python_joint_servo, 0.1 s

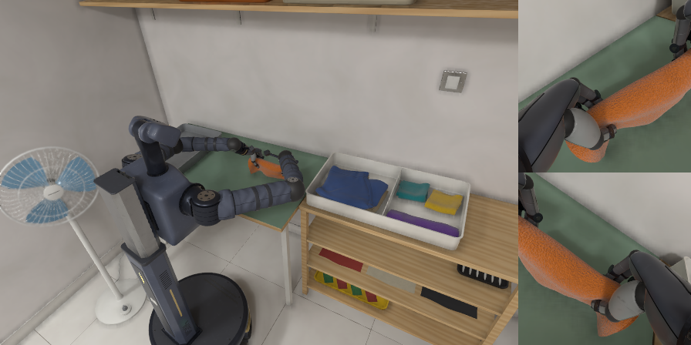R joints 83 35 -96 79 70 -39 42, 679 -115 820, 1 22 -98, 96 26 7, 13, tips 17 28 125, 21 57 126, 4 55 126, -13 50 122, -28 50 109. L joints 73 26 -82 86 41 -62 74, 656 41 822, 7 -21 -98, -100 -3 -6, 12, tips 16 -31 124, 21 -59 125, 4 -59 125, -12 -54 122, -27 -55 109. Torso joints 597. Base. Camera -435 -961 1880, 59 54 -60, 63 -78 -9
right.servo_j([1.448, 0.610, -1.677, 1.375, 1.219, -0.672, 0.735])
right.gripper.move(0.013)
right.move_thumb(0.017, 0.028, 0.125)
right.move_index(0.021, 0.057, 0.126)
right.move_middle(0.004, 0.055, 0.126)
right.move_ring(-0.013, 0.050, 0.122)
right.move_little(-0.028, 0.050, 0.109)
left.servo_j([1.279, 0.448, -1.436, 1.504, 0.718, -1.086, 1.292])
left.gripper.move(0.012)
left.move_thumb(0.016, -0.031, 0.124)
left.move_index(0.021, -0.059, 0.125)
left.move_middle(0.004, -0.059, 0.125)
left.move_ring(-0.012, -0.054, 0.122)
left.move_little(-0.027, -0.055, 0.109)
torso.move(0.597)
base.move(0.000, 0.000, 0.000)

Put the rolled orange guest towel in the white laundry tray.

right.servo_j([1.475, 0.619, -1.662, 1.384, 1.266, -0.699, 0.689])
right.gripper.move(0.000)
right.move_thumb(0.016, 0.038, 0.123)
right.move_index(0.020, 0.050, 0.124)
right.move_middle(0.004, 0.051, 0.125)
right.move_ring(-0.013, 0.048, 0.121)
right.move_little(-0.028, 0.051, 0.109)
left.servo_j([1.319, 0.451, -1.441, 1.530, 0.739, -1.131, 1.326])
left.gripper.move(0.000)
left.move_thumb(0.016, -0.038, 0.122)
left.move_index(0.021, -0.055, 0.124)
left.move_middle(0.004, -0.057, 0.125)
base.move(0.000, 0.000, 0.001)
